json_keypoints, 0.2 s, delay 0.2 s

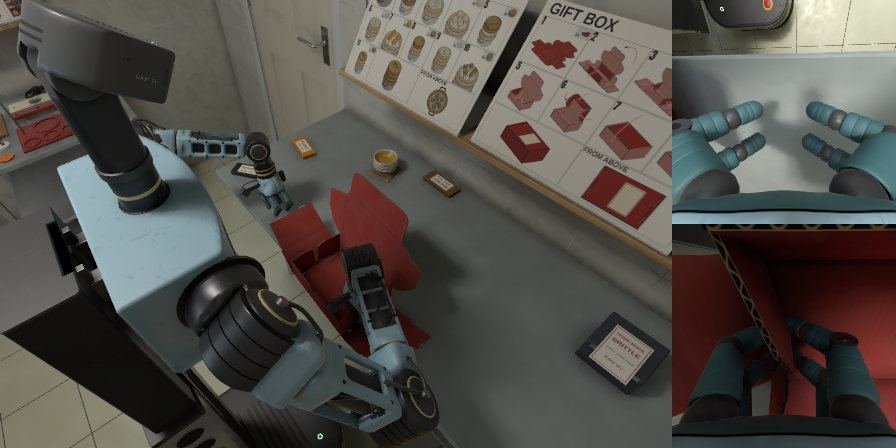R 346 -97 816, 0 0 -100, 4 100 0, 0, tips 18 -6 130, 19 9 130, -19 6 130, -19 -8 130. L 363 320 839, -2 -21 -98, 5 98 -21, 36, tips 19 26 111, 19 -26 111, -19 -26 112, -19 26 111. Base. Camera 45 -478 1703, 36 56 -75, 80 -60 -6
{"right": {"points": [345.6, -97.2, 936.5, 345.7, -107.3, 816.5, 346.5, -87.3, 816.5], "thumb": [18.1, -5.7, 129.6], "index": [18.6, 8.8, 129.6], "middle": [-18.6, 6.4, 129.7], "ring": [-18.6, -8.0, 129.8]}, "left": {"points": [365.3, 345.4, 956.1, 364.6, 346.9, 832.9, 362.1, 292.7, 844.8], "thumb": [18.6, 26.2, 110.9], "index": [18.6, -25.6, 111.0], "middle": [-18.6, -26.1, 111.6], "ring": [-18.6, 25.9, 111.1]}, "base": [0.0, 0.0, 0.000]}

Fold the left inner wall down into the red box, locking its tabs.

{"right": {"points": [345.3, -97.8, 927.8, 344.8, -107.9, 807.8, 345.6, -87.7, 807.8], "thumb": [18.4, 1.5, 127.2], "index": [18.6, -3.8, 124.6], "middle": [-18.6, -4.6, 125.1], "ring": [-18.6, 3.9, 125.2]}, "left": {"points": [366.0, 317.3, 942.5, 365.8, 319.2, 819.2, 363.3, 263.6, 831.6], "thumb": [18.6, 26.6, 110.9], "index": [18.6, -26.2, 111.1], "middle": [-18.6, -26.7, 111.6], "ring": [-18.6, 26.6, 111.1]}, "base": [0.1, -0.2, 0.000]}
